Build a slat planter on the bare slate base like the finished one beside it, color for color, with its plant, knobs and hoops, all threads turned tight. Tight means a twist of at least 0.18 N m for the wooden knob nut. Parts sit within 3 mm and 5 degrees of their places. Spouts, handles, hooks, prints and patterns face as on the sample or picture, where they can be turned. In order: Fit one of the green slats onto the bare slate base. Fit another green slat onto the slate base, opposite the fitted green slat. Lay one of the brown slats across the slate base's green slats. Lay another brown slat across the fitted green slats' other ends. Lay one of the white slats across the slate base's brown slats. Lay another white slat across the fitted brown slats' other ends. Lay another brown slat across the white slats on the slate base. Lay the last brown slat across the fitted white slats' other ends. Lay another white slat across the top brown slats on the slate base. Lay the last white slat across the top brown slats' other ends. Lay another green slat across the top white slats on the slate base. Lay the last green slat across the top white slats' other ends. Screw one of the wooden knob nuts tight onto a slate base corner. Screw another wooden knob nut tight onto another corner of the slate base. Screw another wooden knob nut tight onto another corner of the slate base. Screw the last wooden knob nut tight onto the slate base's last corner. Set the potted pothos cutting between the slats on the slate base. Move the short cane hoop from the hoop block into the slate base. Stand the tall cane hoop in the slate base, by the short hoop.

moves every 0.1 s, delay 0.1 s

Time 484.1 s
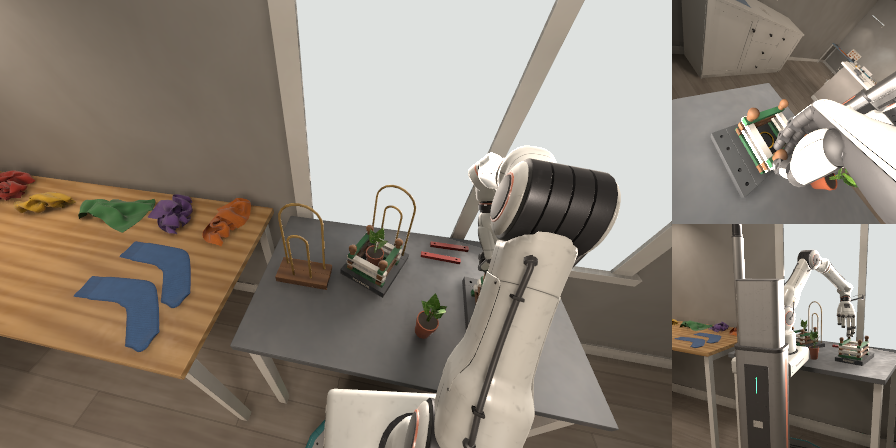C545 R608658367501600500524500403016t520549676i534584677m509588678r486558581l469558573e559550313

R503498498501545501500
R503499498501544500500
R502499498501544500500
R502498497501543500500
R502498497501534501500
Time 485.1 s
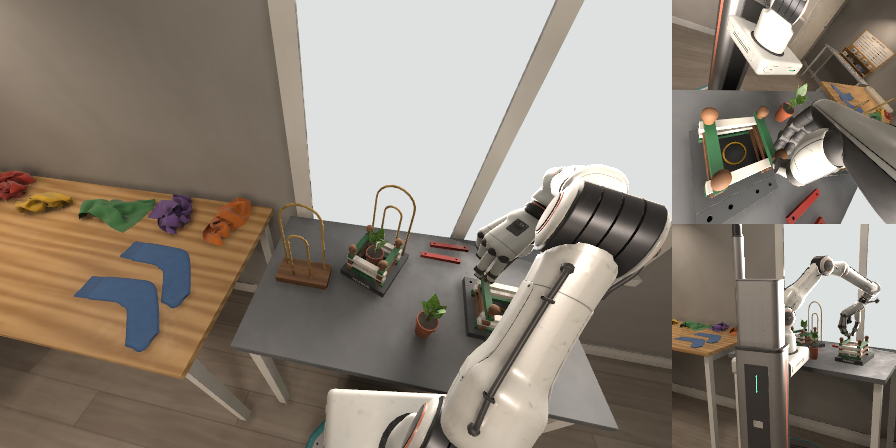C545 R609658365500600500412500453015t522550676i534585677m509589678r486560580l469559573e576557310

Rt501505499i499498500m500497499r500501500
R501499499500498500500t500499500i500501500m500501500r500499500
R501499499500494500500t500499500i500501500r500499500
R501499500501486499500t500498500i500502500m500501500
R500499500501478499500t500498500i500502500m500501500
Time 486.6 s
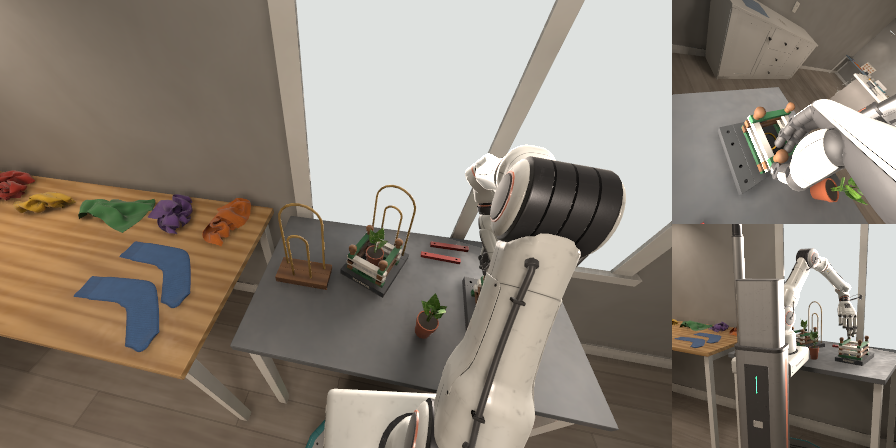C545 R608658367500600500545501411029t521542676i534591678m509593678r486557591l469556583e555546309

R497499499500454500500
R497499498500454500500l500500501
R497499497500455499500
R497499497501456499500
R498499497501455500500
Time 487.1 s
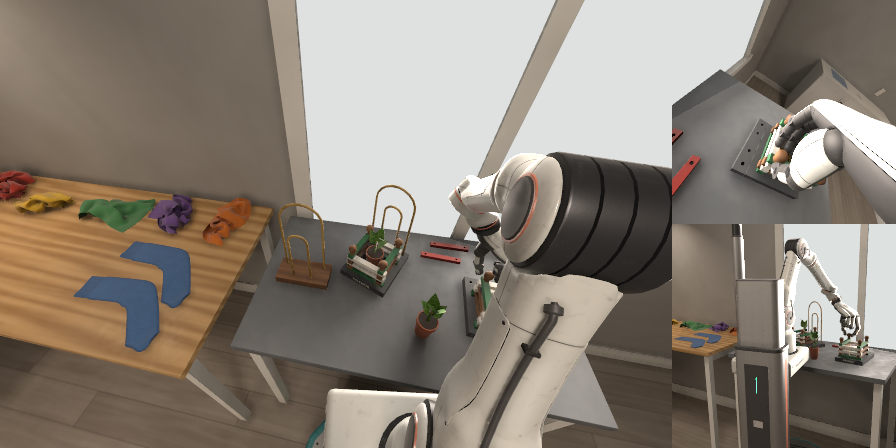C545 R607658367500600499595500468029t521542676i534591678m509592678r486557594l470556585e546535290

R498499496501457500500
R498499497501466500500
R499499498501477500500
R500499499501488500500
hold
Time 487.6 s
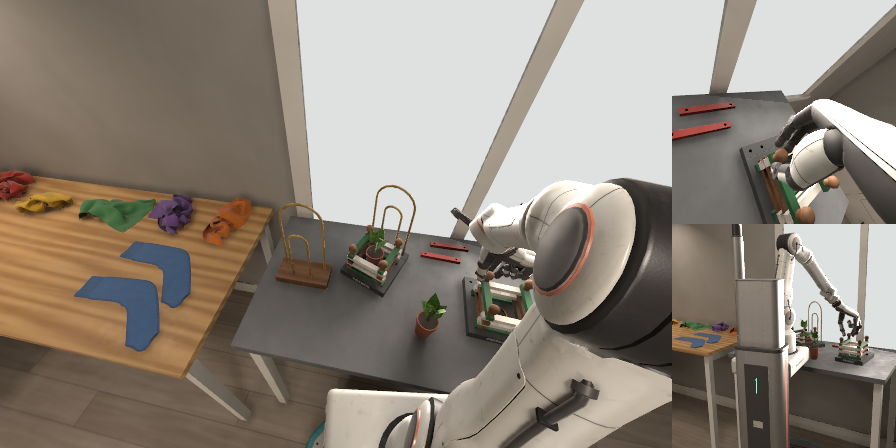C545 R606658366500600499591500541029t521542676i534591678m509592678r486557594l470556585e543530274

hold
Rt500502500i500498500m500497500
Rt500504500i500496500m500495500
R500499499500501500500t500504500m500495500
Rt500504500i500496500m500500499
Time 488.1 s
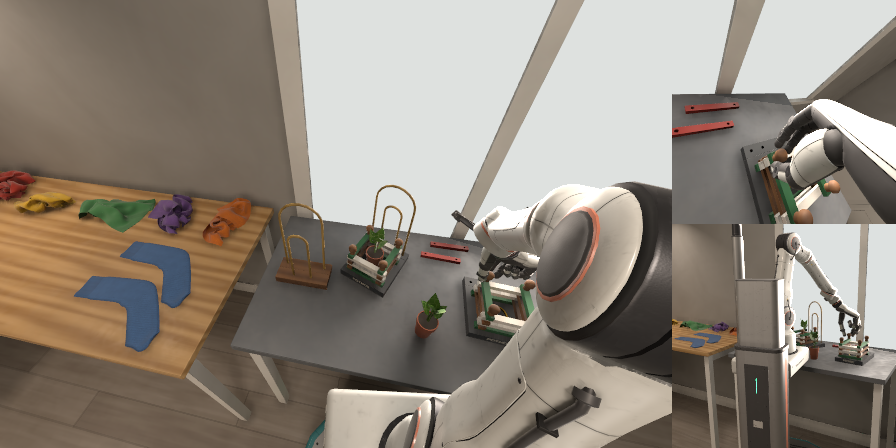C545 R606658366500600500589500546025t521543676i534590678m509590678r486557594l470556585e542530273

R499500500500502500500t500504500i500496500
R499500500500505500500t500504500i500496500m500500499
R500499500500513500500t500504500i500501500
R500499500500522500500t500503499i499499499m500498499
R501500501500532500500t501511496i498495498m500495498r500500497l500500497
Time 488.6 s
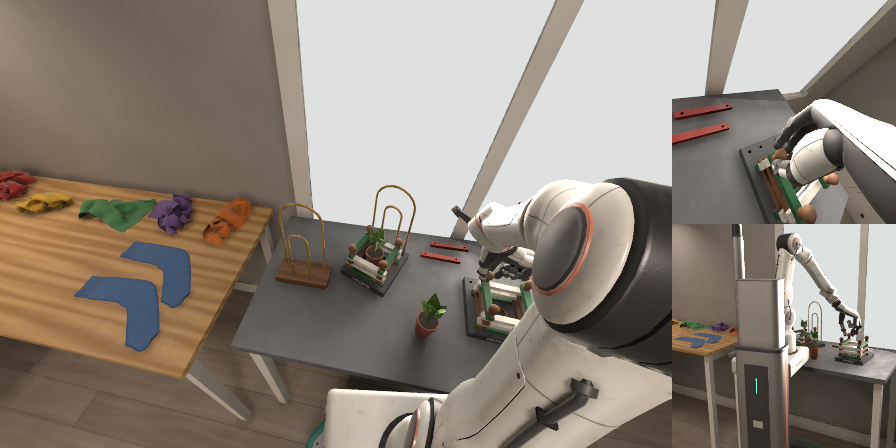C545 R606658366500600500595500532019t521548677i534587678m509590678r486557594l470556585e543530275

R501500502500541500500t502518494i498489497m500491497r500500496l501500496
R501500502499544500500t503520493m500491497r500500496l501501496
R502499502499545500500r500500496l501501496
R502499502499545500500t503520494r500500496l501501496
R502499501499544500500r500500496
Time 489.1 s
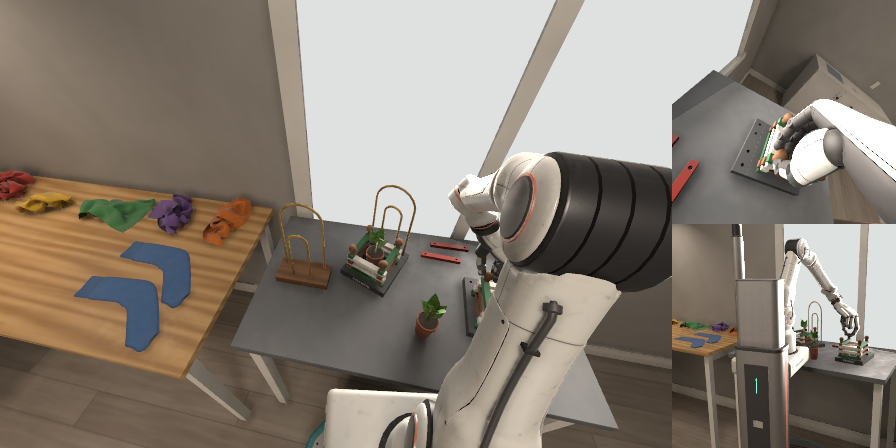C545 R607658367500600501589500455016t521549676i534584677m509588677r486557588l470557579e547536292

R503499501500545500500r500501496l500501497
R503499501500545501500i498491497m499491496r499501496l500501497
R503499500500545501500
R503499500500544501500t504519494r499501497l500501497
R503499499500544501500
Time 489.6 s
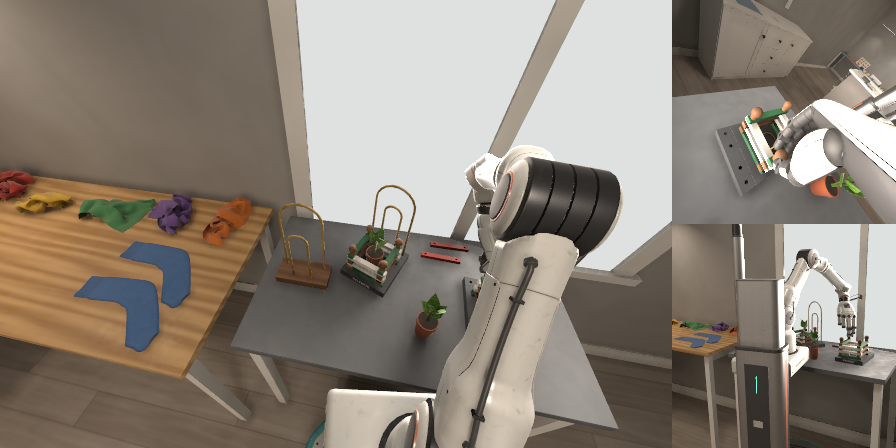C545 R608658367501600500532500405015t520550676i534584678m509589677r486558583l470558575e556548311

R503499498500544501500
R502499498501545500500t504518494m500490496r500502498l500501499
R502499498501546500500
R502499497501545501500
R502499497501543501500
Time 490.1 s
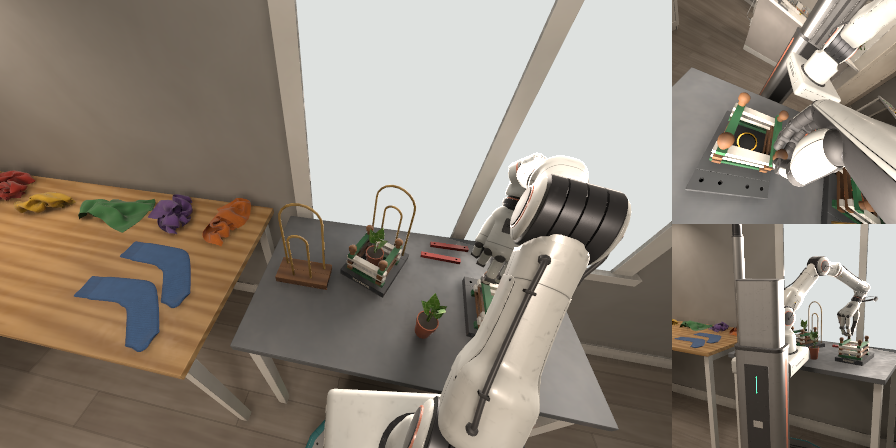C545 R609658366501600499442500418015t521550676i534584678m509589677r486560580l469560573e570557315

R501499498501534500500
R501499498502523500500
R501498498502512500500
hold
hold
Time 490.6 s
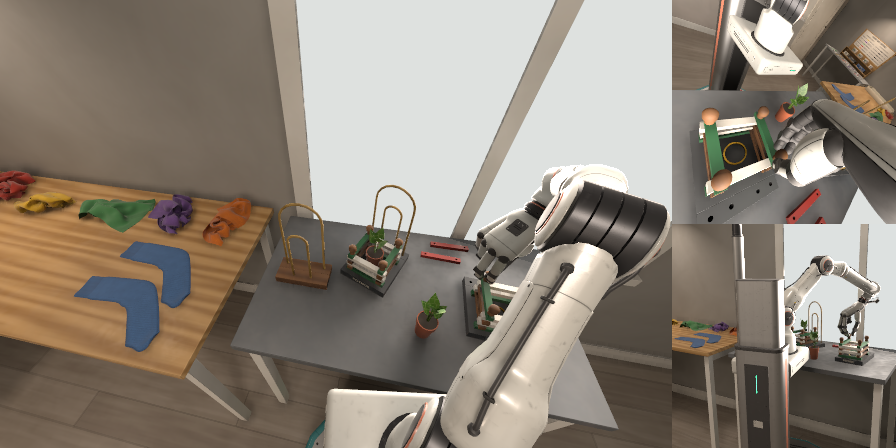C545 R609658365500600499412500453015t521550676i534584678m509589677r486560580l469560572e576557310

R500499499t502514496i499493498m500492497r500501499
R500499499501499500500t501505499i500498499m500497499r500501500
R501499499501497500500t500499500i500501500m500501500r500499500
R501499500500495500500t500499500i500501500m500501500r500499500
R500499500500487500500t500498500i499502500m500502500
R500499500500478500500t500497500i499502500m500501500
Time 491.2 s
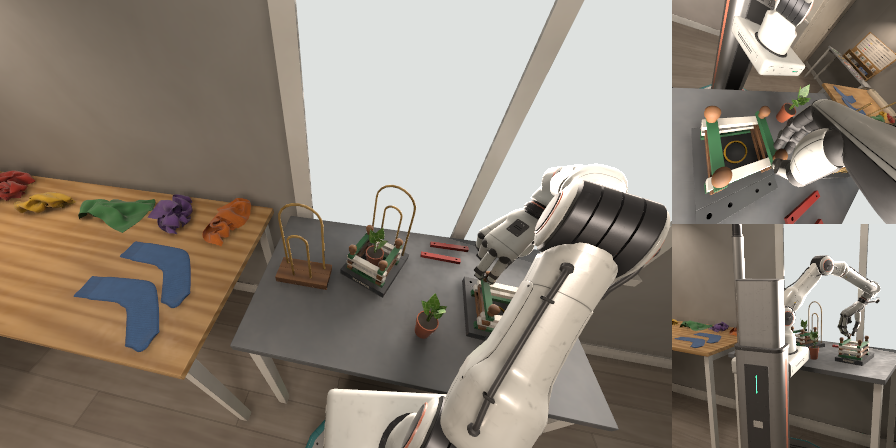C545 R609658365500600500414500449019t521549676i534587678m509592678r486559580l469560572e576557311

R500500501500467500500t500496500i499503500m500503500
R499500502500459500500m500503499
R498499502500455499500
R498498501499455499500t500497500i500501500r500500502l500499502
R497499500499455499500t500497500i500501500m500498500r500497504l500500504
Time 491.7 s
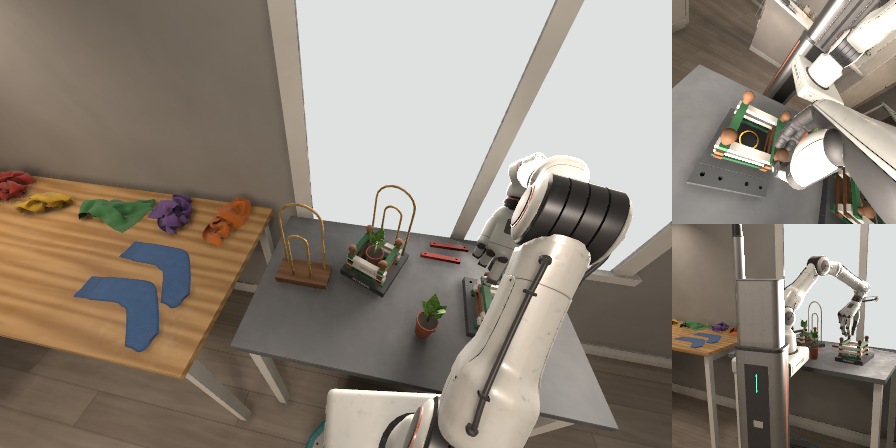C545 R609658366500600501462501408027t521545676i533590678m509595677r486559580l469560572e568556315

R497499500499455499500m500497501r500498508l500498505
R497499500499455499500t500498500i500501500m500496501r500499506l501497508
R498499500500455500500m500498500r500500504
R497499499500455500500r500500503l501500503
R497499499500455499500r500500503l501500502
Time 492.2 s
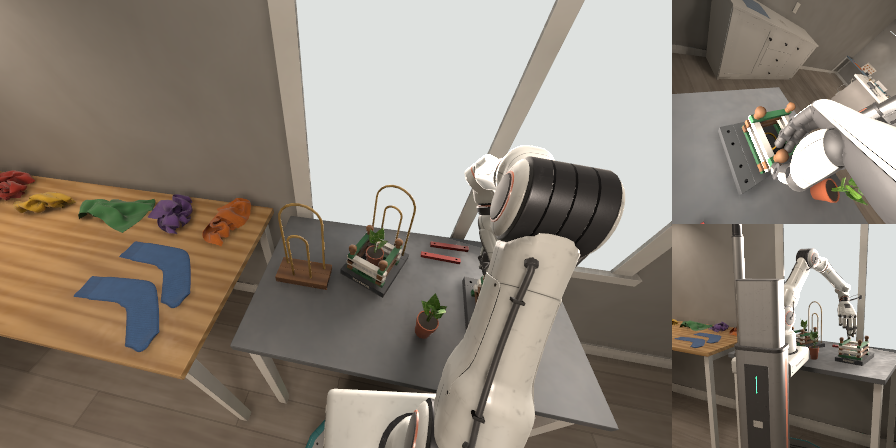C545 R608658367499600500545501411029t521541676i533591678m509592678r486557588l469556581e555546309

R497499498500455499500r500500503l501500502
R497499498500455499500r500500503
R497499497501455500500r500500503l500499501
R497499497501455500500l500499501
R498499497501455500500
